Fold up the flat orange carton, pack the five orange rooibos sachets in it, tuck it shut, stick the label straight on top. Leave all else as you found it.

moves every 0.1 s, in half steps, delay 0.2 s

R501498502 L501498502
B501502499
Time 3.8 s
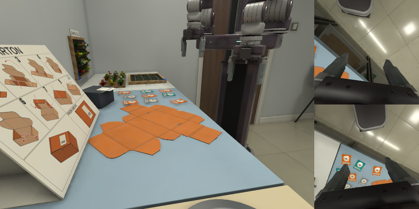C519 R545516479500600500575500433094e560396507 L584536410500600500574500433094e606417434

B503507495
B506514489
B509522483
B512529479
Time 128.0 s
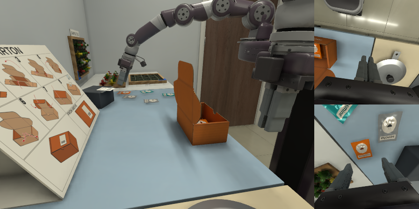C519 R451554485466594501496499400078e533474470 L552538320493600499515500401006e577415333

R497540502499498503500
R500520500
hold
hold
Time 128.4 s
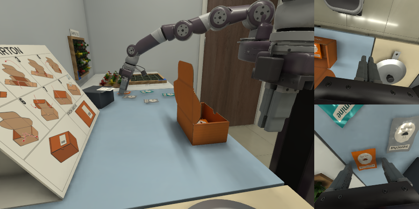C519 R450565486466594499500499400078e533486470 L552538320493600498515500401006e577415333

R504500499500500500500
hold
R504500499500500500465
hold
hold
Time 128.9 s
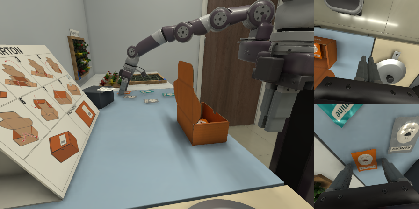C519 R450565486465594500500500400078e533486470 L552538320493600499515500401006e577415333

hold
hold
hold
R504502499
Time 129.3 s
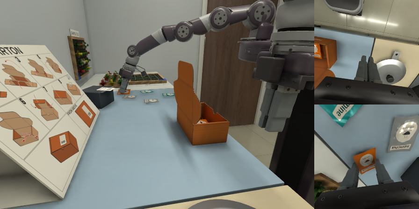C519 R450564486465594500499499400043e533486471 L552538320493600499515500401006e577415333

R512472496e493434500 Le501500502
R521438492e494382499 Le502500503
R537422479502498499500e503366491 Le502500503
R564438456499498496500
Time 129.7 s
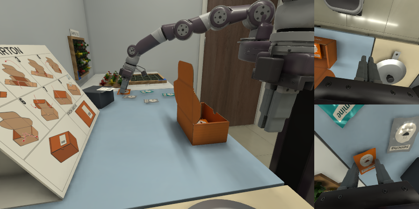C519 R451561486465594500499499400043e533473470 L552539321493600498515499401006e577415333

R582460436501498494500
R592478422500496493500
R596486414500496493500
R596490414502496492500
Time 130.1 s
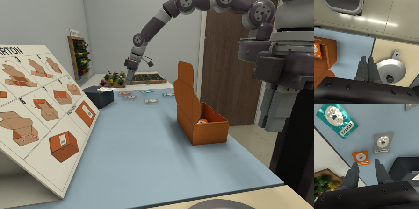C519 R465550475467594500501500400043e537448464 L552538320493600499515500401006e578415333

R597492416502496492500
R597492416499496491500
R596492414499494491500
R596492414500494493500
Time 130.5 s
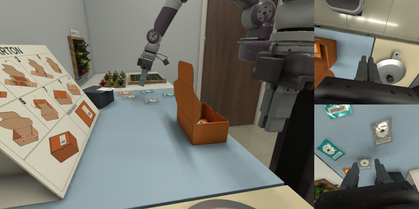C519 R485548457471596499504501400043e544435453 L552538320493600499515500401006e577415333

R596492414500496493500
R596492414500496493500
R596492414500496493500
R598494413500496493500
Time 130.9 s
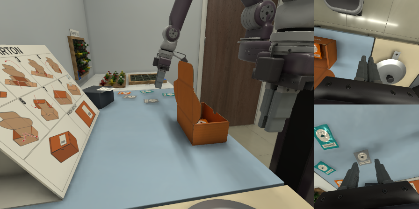C519 R503546440475597498507500400043e550429445 L552538320493600499515500401006e577416333

R595494412500496493500
R593494409500496493500
R579494399499494491500
R558494387499494491500
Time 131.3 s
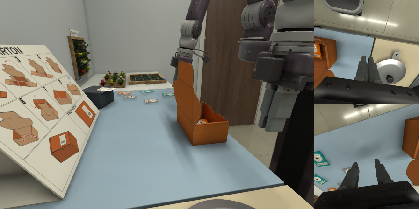C519 R525544419480598499510501400043e567426431 L552538320493600499515500401006e577416333

R535494378500496493500
R510492374498496494500
R496492371497496492500
R490492373
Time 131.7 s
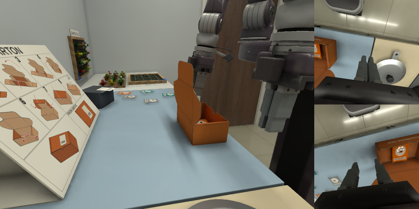C519 R534543395484599499513501401043e571427417 L552538320493600499515500401006e577416333

R492492401498496497500
R497494451
hold
hold
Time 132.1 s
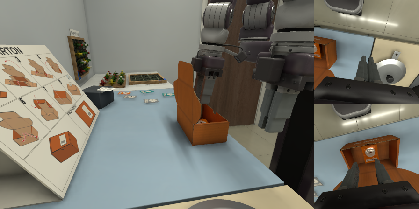C519 R532542372487599499515501401043e570433407 L552539320493600499515500401006e577415333

R501498502497500499500
hold
hold
R487502551499502503535
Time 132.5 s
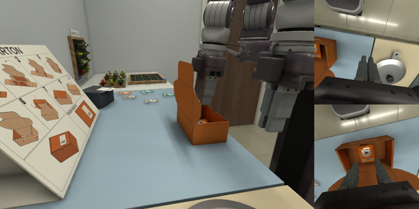C519 R532542372488599498515500401043e570433407 L552538320493600499515500401006e577416333

R473504601499504506500
R468506622499504506500
R469506624502504506500
R468506622502504506500
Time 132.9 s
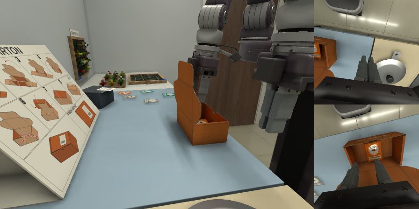C519 R528543385485599497514499401043e567429416 L552538320493600499515500401006e577415333

R468504622502504506500
R468504622502504506500
R468506622502504506500
R466506623502504506500
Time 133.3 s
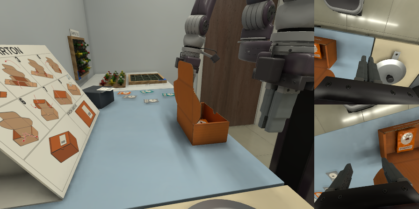C519 R521544411482598497511499401078e562427429 L552538320493600499515500401006e577416333

R461506619502504506500
R450504610500504507500
R437504602500504507500
R420502592501504504500
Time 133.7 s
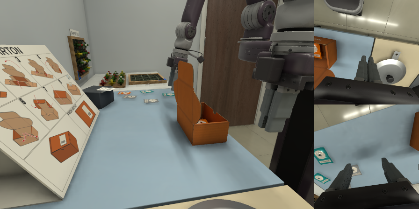C519 R515546433478598498509499400078e557427440 L552538320493600499515500401006e577416333

R407502587499504506500
R403502582500504507500
R402504576500504507500
R399504572500504507500
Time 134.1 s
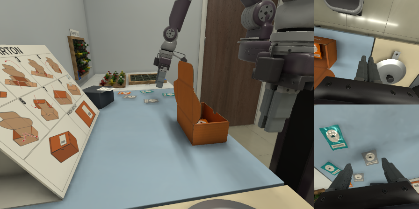C519 R496547455474597498505499400078e546433455 L552538320493600499515500401006e578415333

R399504572500504507500
R399502572501504509500
R399502572501504509500
R399502572500504507500
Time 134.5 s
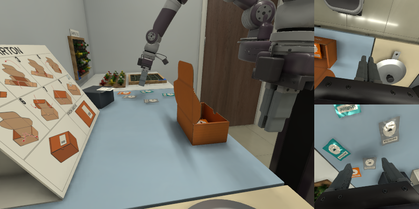C519 R475549471470596498503499400078e539445464 L552538320493600499515500401006e578415333

R404504569500504507500
R437502546
hold
hold
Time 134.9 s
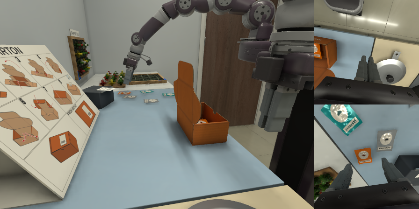C519 R454550485467594499500499400078e533464471 L552538320493600498515499401006e578415333

R502496499
hold
R500502500
R498522497
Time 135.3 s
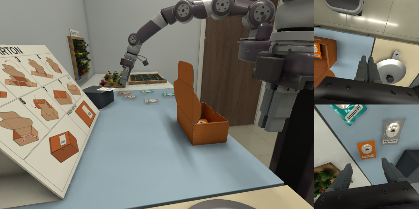C519 R453550486466594499500499400078e533465471 L552538320493600499515500401006e578415333

R497546492
R494560492
R491560494
R495544496
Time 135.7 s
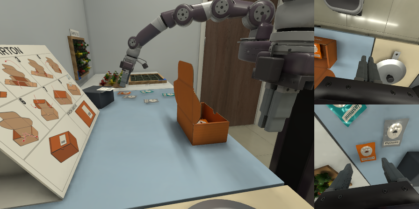C519 R452557485466594499500499400078e532474470 L552538320493600499515500401006e578415333

R499522498
R502506499
hold
hold
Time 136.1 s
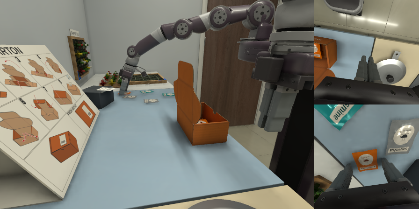C519 R451565485466594500500500400078e533484470 L552538320493600498515500401006e578415333

R503502498498500501465
hold
R503502498
hold
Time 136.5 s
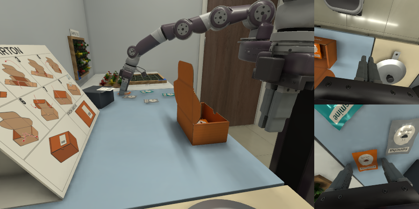C519 R451565485465594500499500400056e533483470 L552538320493600499515500401006e577416333

hold
R504494499
R512456499
R517416500
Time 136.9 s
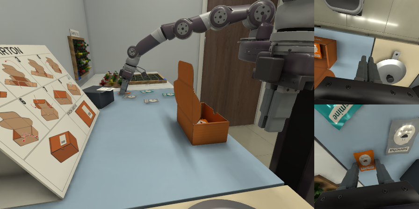C519 R451565485465594500500500400044e533482470 L552538320493600499515500401006e577416333

R517430500
R512470499
hold
hold
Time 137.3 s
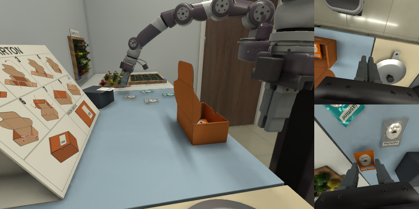C519 R453553485465594500500499400044e533466470 L552538320493600499515500401006e578415333

hold
hold
R503494501
hold
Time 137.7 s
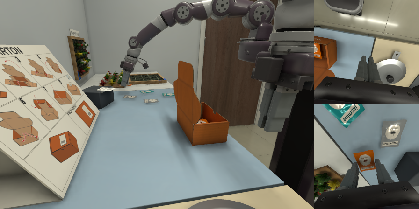C519 R453554485465594499500499400044e533466470 L552538320493600498515500401006e578415333

hold
hold
R541494464501500497500
R580490430501498494500
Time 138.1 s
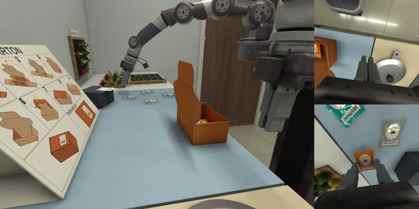C519 R453553485465594499500499400044e533466470 L552538320493600498515500401006e578415333

R599484414501496494500
R599486414500496493500
R596490417500496493500
R594492418502494492500
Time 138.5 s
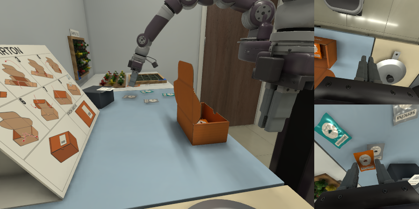C519 R471551468468595499502500400044e538446462 L552538320493600499515500401006e578415333

R598492417502494492500
R598490417500496493500
R596490417499496491500
R597490416499496491500
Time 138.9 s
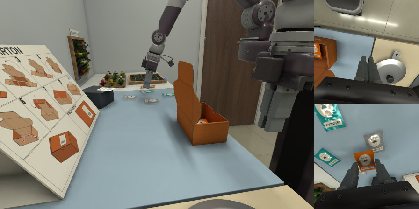C519 R489549453472596499505501400044e544437454 L552538320493600499515500401006e577415333

R596490417500496493500
R596490417500496493500
R599492414500496493500
R599492414500494493500
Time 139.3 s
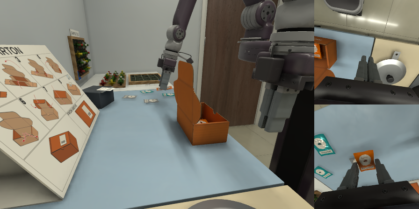C519 R510547432477597498508500400044e555428440 L552538320493600499515500401006e577416333

R594492411500494493500
R586492406500496493500
R567492397499496491500
R546492388499496491500
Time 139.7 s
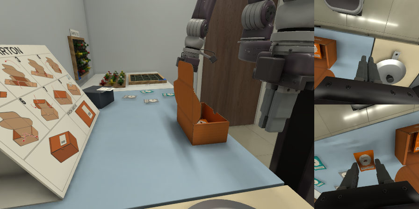C519 R529544413480598499511501401044e569426429 L552538320493600499515500401006e577416333

R521492379499496491500
R502492377498496494500
R494490375498496494500
R492490384498496494500
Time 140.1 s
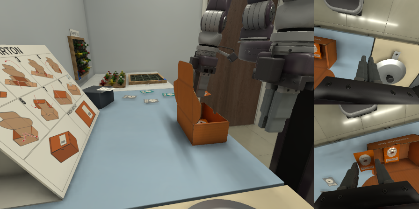C519 R534543388485599499513501401044e571428415 L552538320493600499515500401006e577416333

R494494429
R500496476497498499500
hold
R501498502
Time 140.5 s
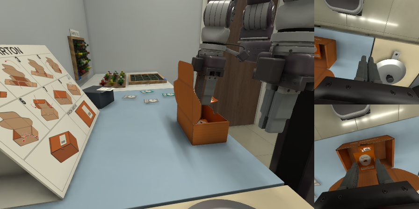C519 R532542371487599499515501401044e571433407 L552539320493600499515500401006e577415333

R500504500
R497528499
R494552499
R493564500
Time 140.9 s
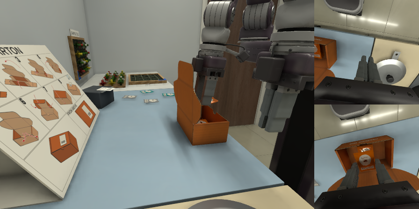C519 R532544371487599498515500401044e570435406 L552538320493600499515500401006e577416333

R494562502
R497536502
R501512502
hold
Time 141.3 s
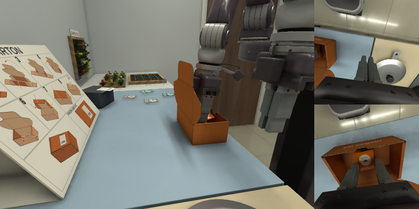C519 R530556371488599498515500401044e567443404 L552538320493600499515500401006e577415333

hold
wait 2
R499498503
hold
R501500504
